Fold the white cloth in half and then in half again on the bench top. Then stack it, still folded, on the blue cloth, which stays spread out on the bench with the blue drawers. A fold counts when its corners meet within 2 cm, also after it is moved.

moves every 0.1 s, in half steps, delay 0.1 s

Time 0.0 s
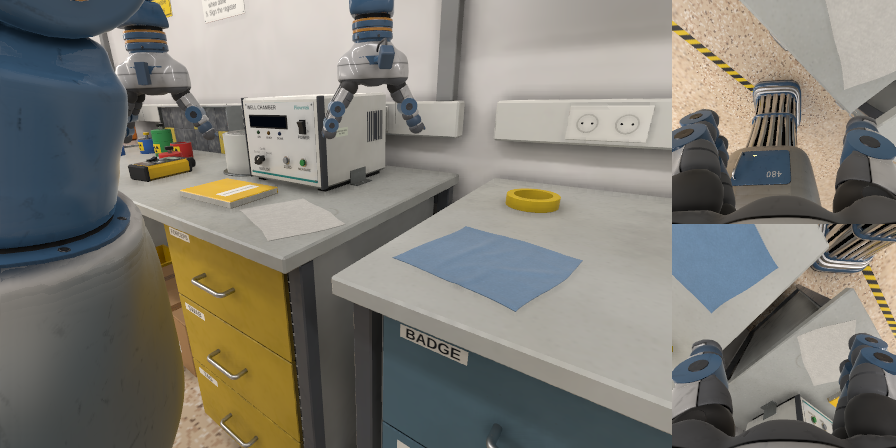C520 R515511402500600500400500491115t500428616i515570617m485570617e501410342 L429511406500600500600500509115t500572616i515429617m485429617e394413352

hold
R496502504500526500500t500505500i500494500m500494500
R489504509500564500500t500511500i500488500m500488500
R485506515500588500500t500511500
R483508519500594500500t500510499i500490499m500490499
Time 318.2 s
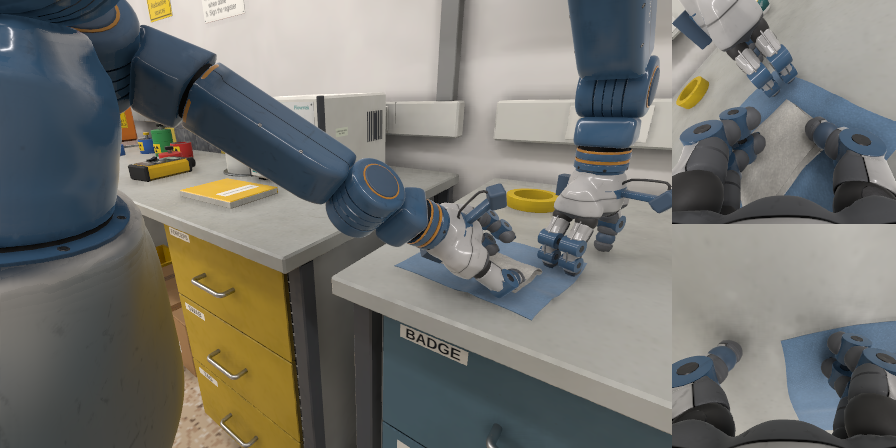C520 R588555373503600502412504453079t500448616i516550617m485550617e538456332 L554553364586547521500541409040t500532616i515469617m485470617e442487344

L496494500
L494488500
L490484501
L482482507
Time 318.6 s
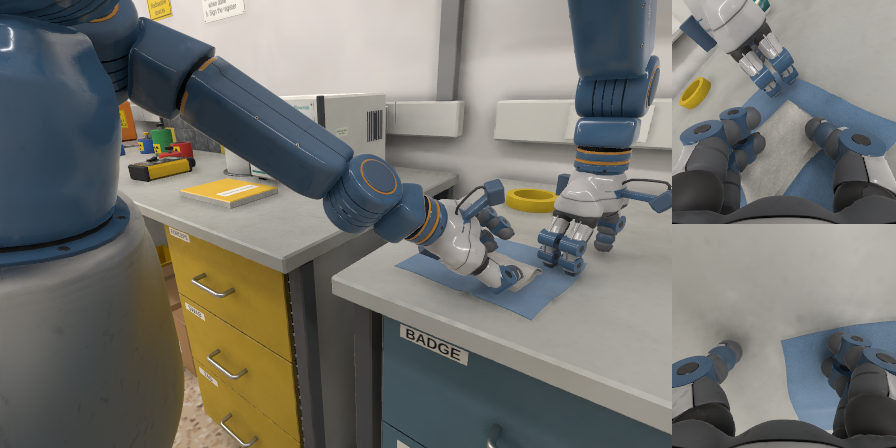C520 R588555373503600502412504453079t500448616i516550617m485550617e538456332 L553551364586547521500541409040t500532616i515469617m485470617e441484346

L473484512
L467488518
L465492518
L477496513
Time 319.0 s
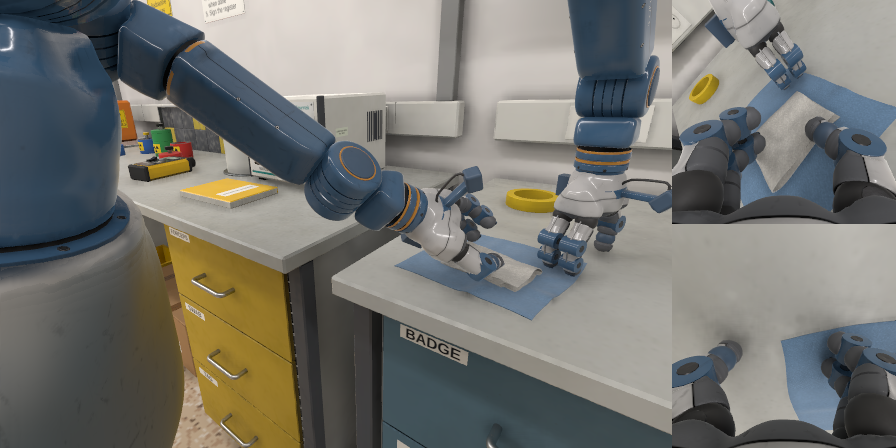C520 R588555373503600502412504453079t500448616i516550617m485550617e538456332 L546548367586547521500541409040t500532616i515469617m485470617e436478353

hold
hold
L500500498
hold
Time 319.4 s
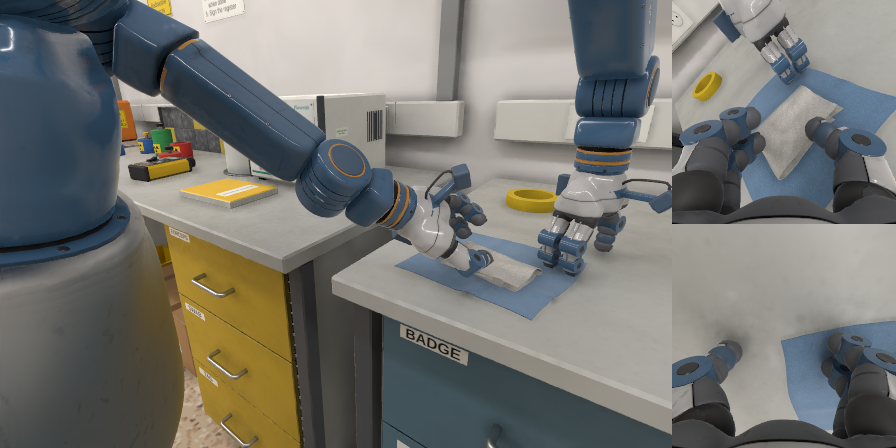C520 R588555373503600502412504453079t500448616i516550617m485550617e538456332 L545548368586547521500541409040t500532616i515469617m485470617e435478354

R500496500i500500501
R500482498500498502500 L500500500
R496468496498498504500
R477466485498498504500
R454476471498496504500 L500500500
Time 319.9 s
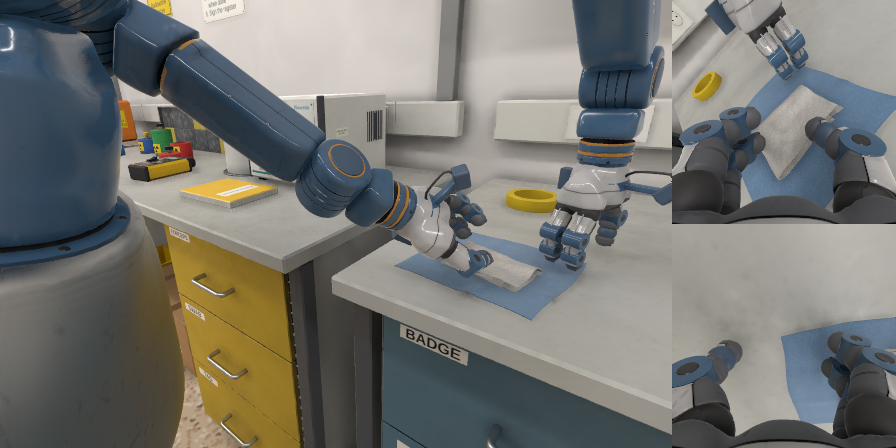C520 R588551372502600501412502452079t500448616i516550618m485550617e537451330 L545548368586547521500541409040t500532616i515469617m485470617e435478354

R440488457498496504500 L502508500
R437502452498498504500 L504516500
R448518463498498504500 L506520500
R467530478498496504500 L504518500
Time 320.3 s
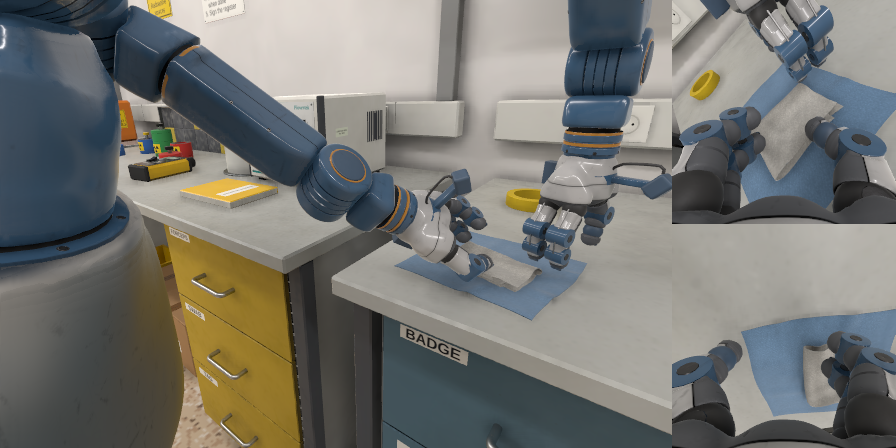C520 R575550364499600500413499450079t500448616i516550618m485550617e535441326 L546550368586547521500541409040t500532616i515469617m485470617e436482353

R484534491498496504500 L502516500
R496528496 L502512500
R500514498
R500504500t500498500i500503499m500502500
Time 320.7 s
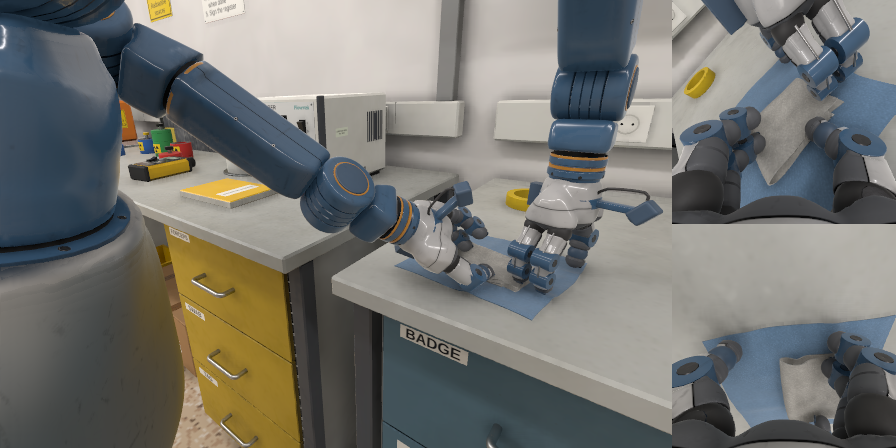C520 R572556362497600499415497448079t500448616i516550618m485550617e536444326 L546554368586547521500541409039t500531616i515469617m485470617e436484352

R498504498t500497500m500503500
R496502498t500497500 L500502500
Ri500501500m500503500
Rt500498500
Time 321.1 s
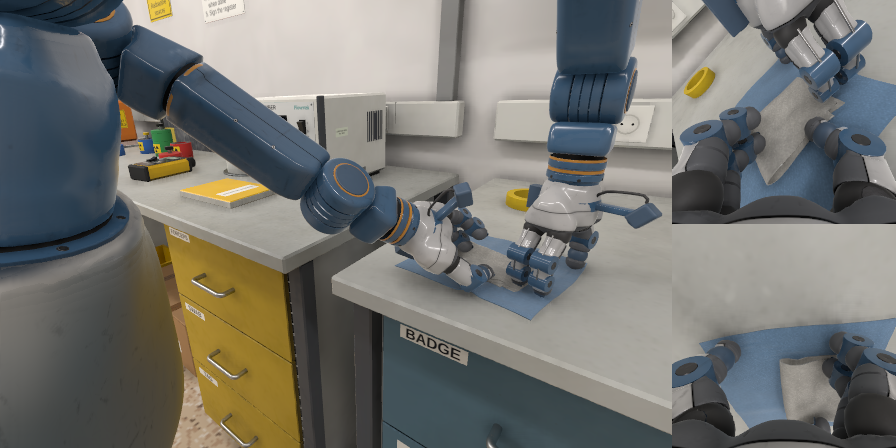C520 R572556361498600499415497448083t500446616i516552617m485552617e536444326 L546554368586547521500541409039t500531616i515469617m485470617e436484352

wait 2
Lt500501501
hold
Rt500497500i500503500m500504500
R498502500500502502500
R496502498500504500500t500497500m500505500 Lt500502500
hold
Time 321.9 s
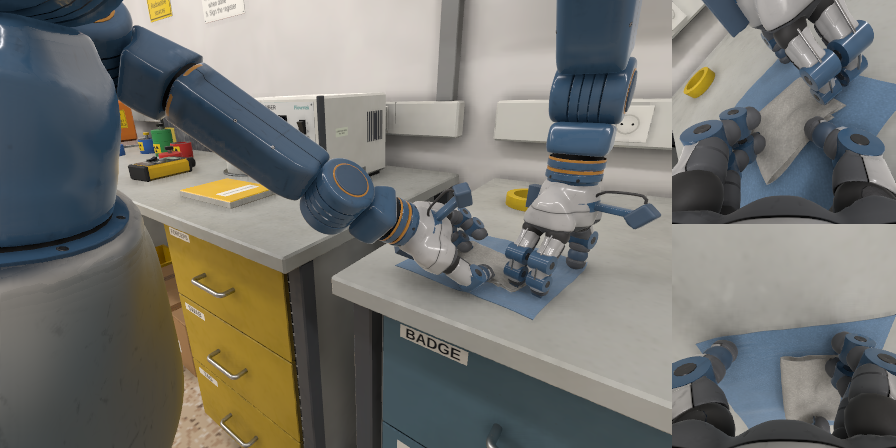C520 R571556361498600499414497449090t500443616i516554617m485555617e536443326 L546554368586547521500541409039t500531616i515469617m485470617e436484352

hold
hold
R500502500 L500500500
Rm499500500 L500494500
Rt500501500 L500488500
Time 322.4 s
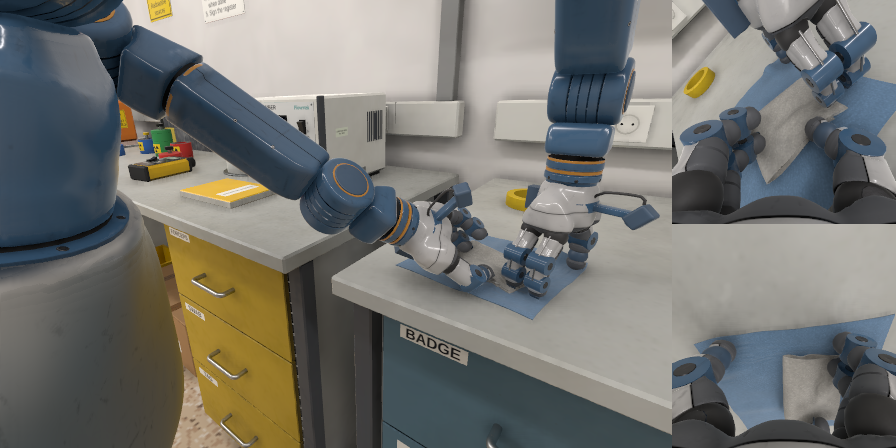C520 R571556361498600499414497450091t500442616i516555617m485557617e536443326 L546553368586547521500541409040t500532616i515469617m485470617e436484353

L500482498
L496480498t500499500
Rm500499500 L492482500t500499500
L490486501
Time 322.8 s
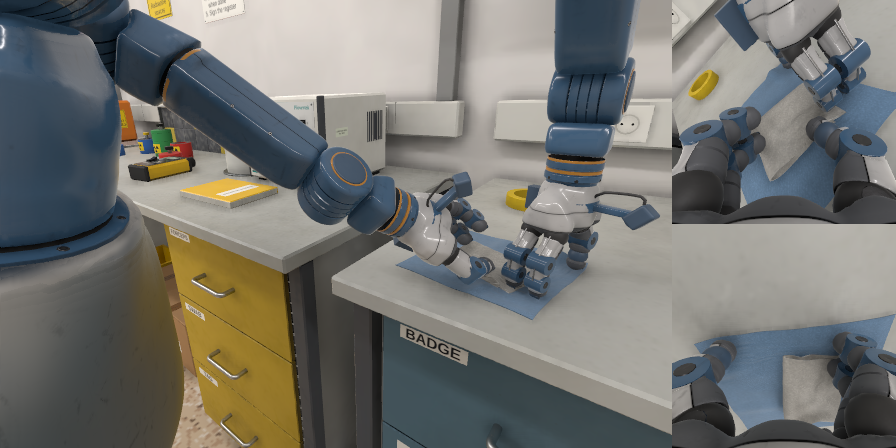C520 R571556361498600499414497450091t500443616i516555617m485557617e536443326 L545549368586547521500541409040t500532616i515469617m485470617e435479354

L494492502
Rm500498500
Rt500501501
hold
Rt500502501
Rt500502500
R500500500t500501500
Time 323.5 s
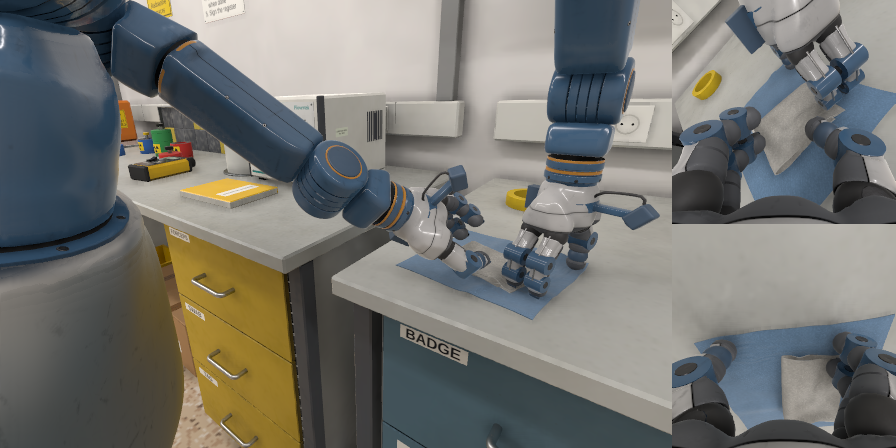C520 R571556361498600499414498450089t500443616i516555617m485555617e536443326 L544548368586547521500541409040t500532616i515469617m485470617e435478355

R500498500t500501500
R500492500
R500482500
R506470504m500501500
R513460511t500499500
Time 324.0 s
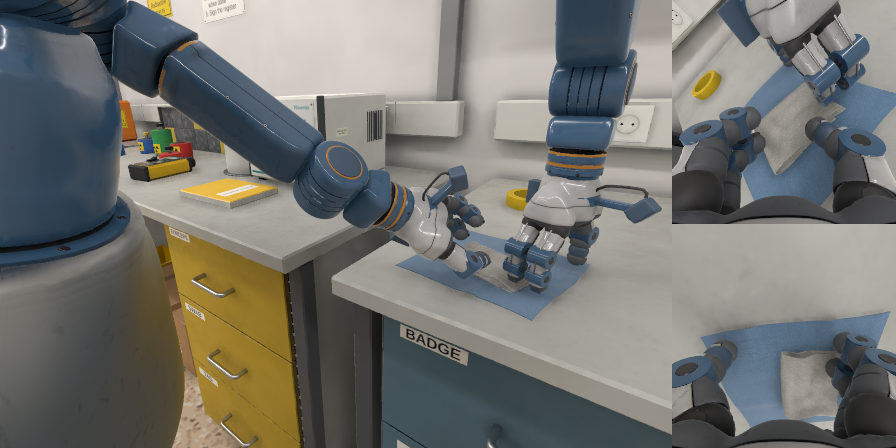C520 R571552362498600499414497450089t500444616i516555617m485555617e535441326 L544549368586547521500541409040t500532616i515469617m485470617e435478355

R525452517
R537448524
R542452528
R544460529
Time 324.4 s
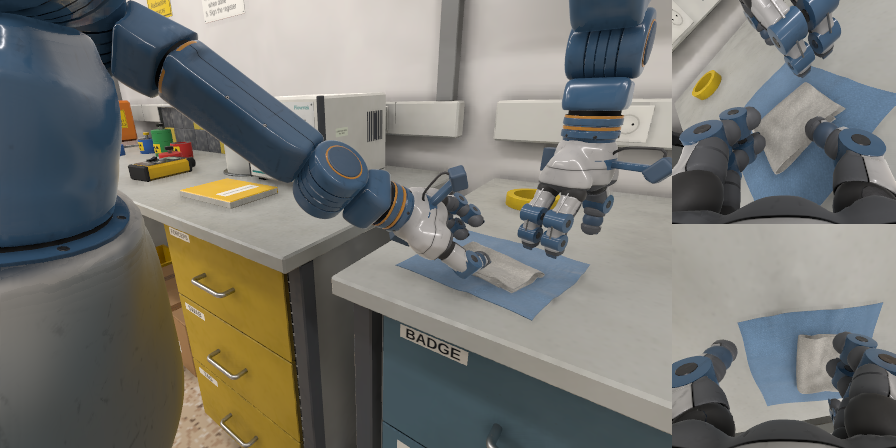C520 R579542366498600499414497450090t500443616i516555617m485556617e534440326 L544548368586547521500541409040t500532616i515469617m485470617e435478355

R533474522
R515488511
hold
hold
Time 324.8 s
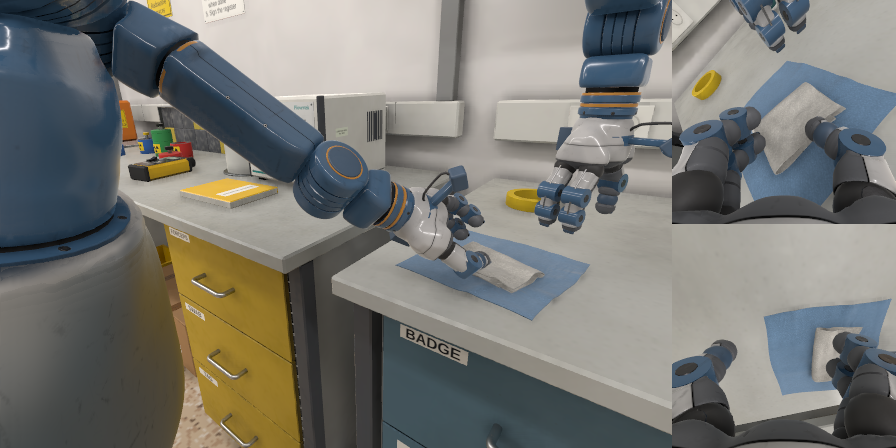C520 R583538370497600499414497450090t500443616i516555617m485556617e535442328 L544549368586547521500541409040t500532616i515469617m485470617e435478355

L507502490
L513506483
L515510479
L513510481
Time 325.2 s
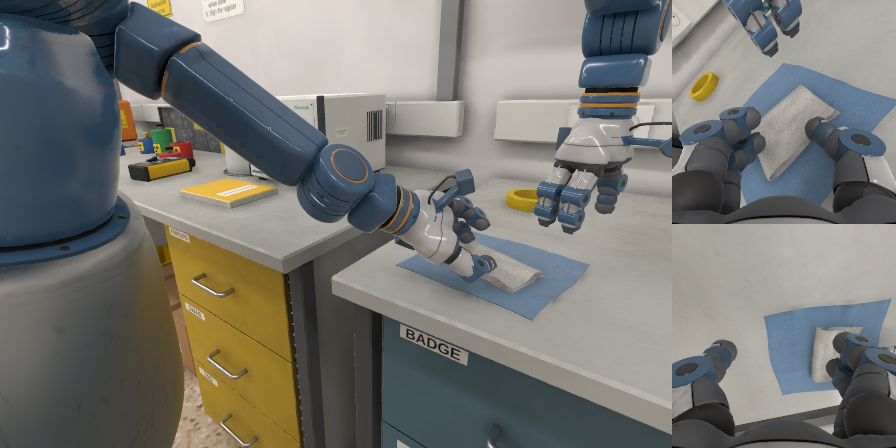C520 R583538369498600499414497450090t500443616i516555617m485556617e535442328 L547550365586547521500541409040t500532616i515469617m485470617e437480352

L509512488
L504516494
L502512496
L502510496
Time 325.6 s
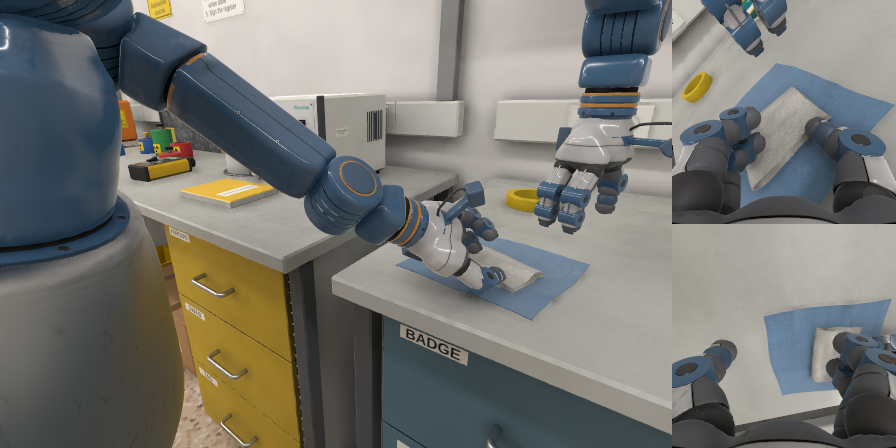C520 R583538370498600499414497450090t500443616i516555617m485556617e535442328 L548553363586547521500541409040t500532616i515469617m485470617e438482350

L504508496
L504504496
L502502498
L502502498
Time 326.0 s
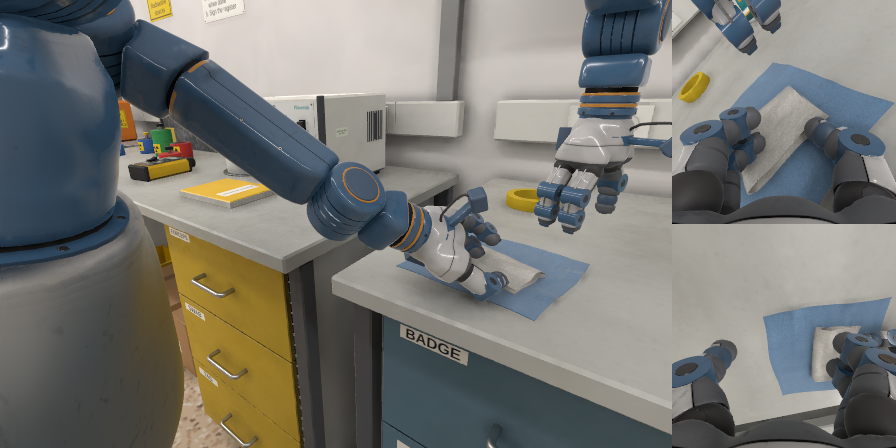C520 R583538369498600499414497450090t500443616i516555617m485556617e535442328 L549554363586547521500541409039t500531616i515469617m485470617e439484349

L502496498t500501500
L502490498
L498484500
L492478504
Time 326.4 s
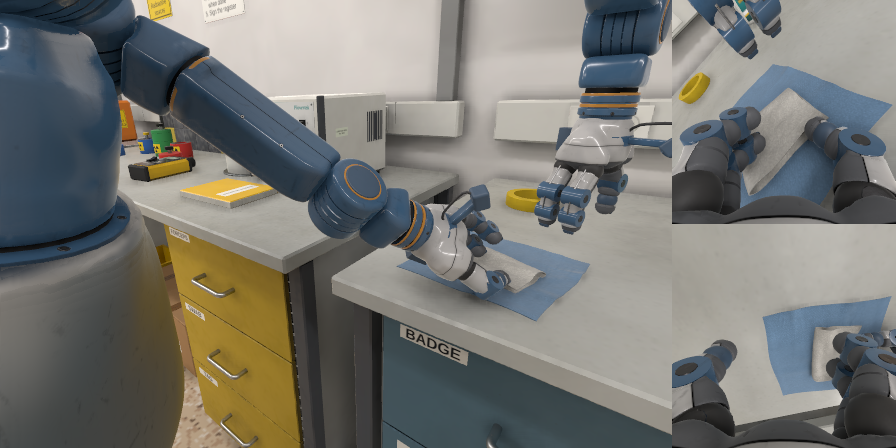C520 R583538369498600499414497450090t500443616i516555617m485556617e535442328 L549552362586547521500541409040t500532616i515469617m485470617e439482349

L485480511
L481484517
L479490519
L481494519
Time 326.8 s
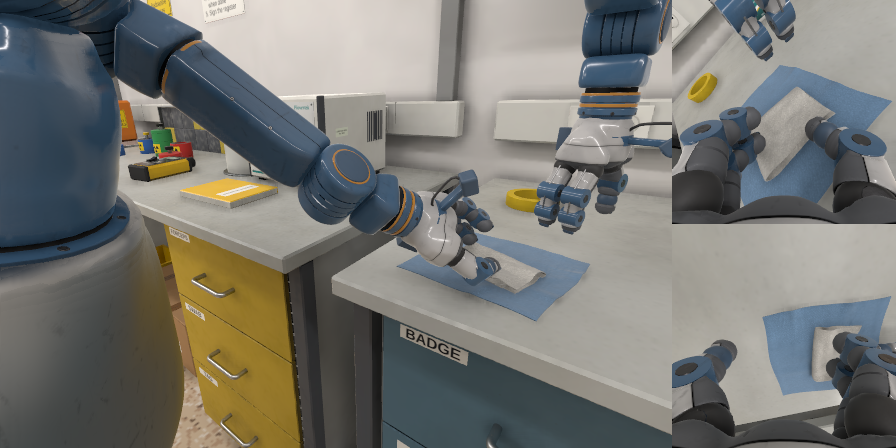C520 R583538370498600499414497450090t500443616i516555617m485556617e535442328 L545549366586547521500541409040t500532616i515469617m485470617e436478354

L489498511
L496500504
hold
hold
R506486502t500497500i500503500m500502500 L480484501t500503500i500497500m500497500
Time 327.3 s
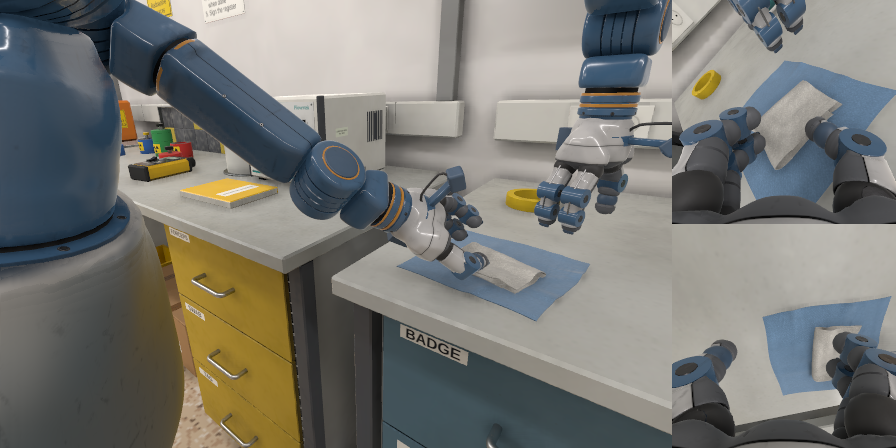C520 R583538369498600499414497450090t500443616i516555617m485556617e535442328 L544548367586547521500541409040t500532616i515469617m485470617e434478355

R512472509 L458468502t500509500i500492500m500491500
R515460513m500502500 L440456505t500514500i500486500m500486500
R519454513 L430450504t500513500i500487500m500487500
R523452513 L422444504
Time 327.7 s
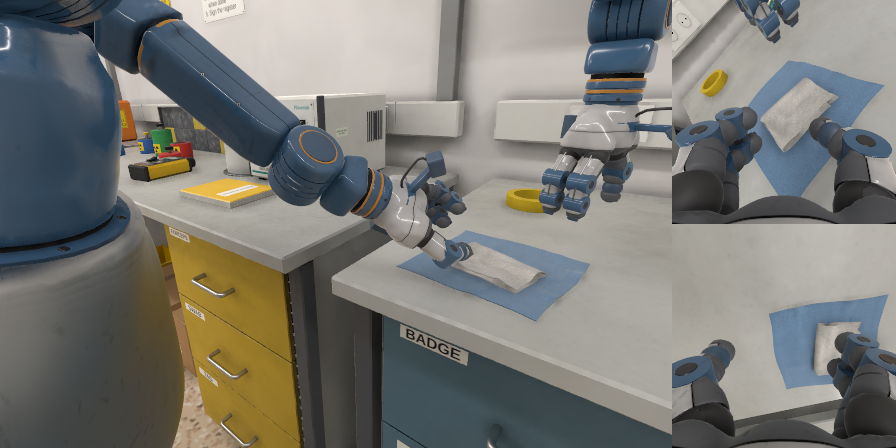C520 R586532372498600499414497450094t500441616i516557617m485557617e534441329 L534541368586547521500541409056t500540616i515462617m485462618e425466363

R523452513 L420442503
R519456513 L426446504
R515462513 L434452502e438456525
R514472509 L448462501e449466517
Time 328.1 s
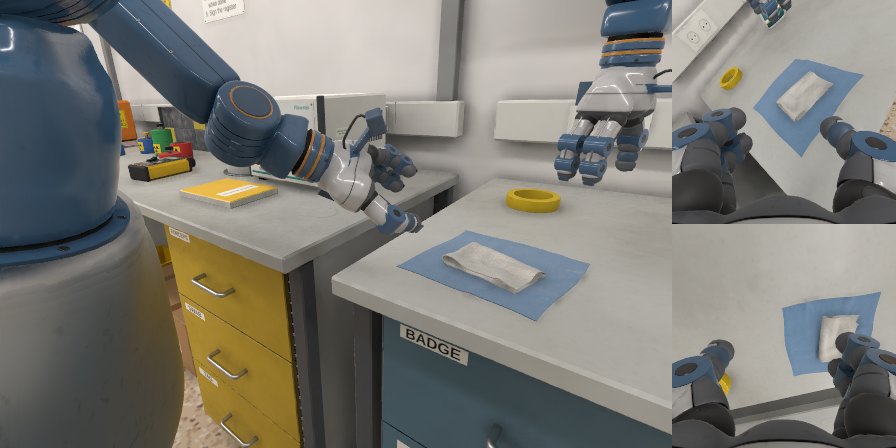C520 R590522375497600499414497450095t500440616i516558617m485557617e534442331 L517529368586547521500542409069t500547616i515455617m485455617e411453370

R512480505 L464472502e463474510
R506488502 L482486501e482482503
L494496500
hold
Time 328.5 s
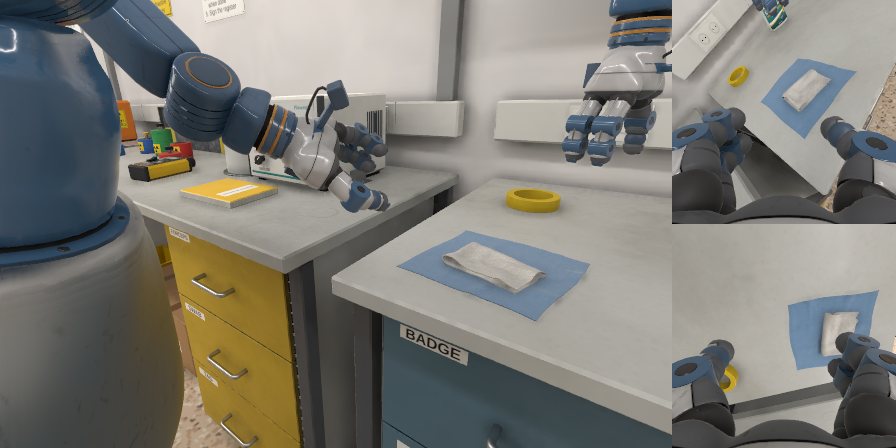C520 R592518376497600499414497450095t500440616i516558617m485557617e534443332 L510524369586547521500541409069t500547616i515455617m485455617e406449371

hold
hold
hold
hold
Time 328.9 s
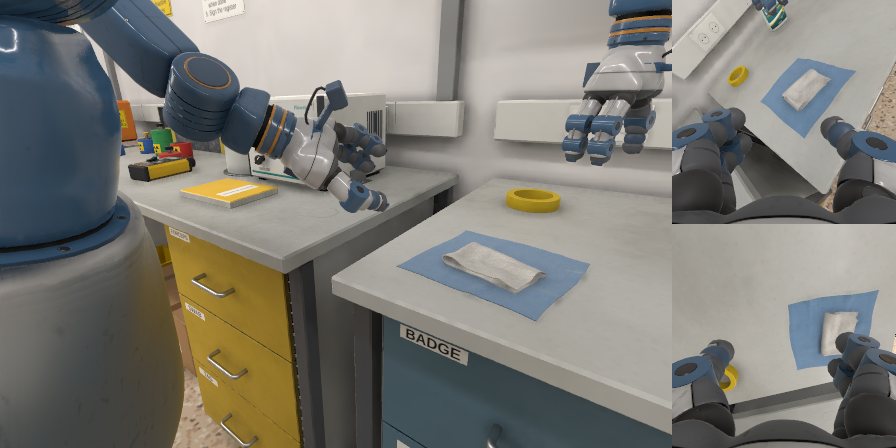C520 R592518376498600499414497450095t500440616i516558617m485557617e534443332 L510525369586547521500541409069t500547616i515455617m485455617e406449371

hold
hold
hold
hold
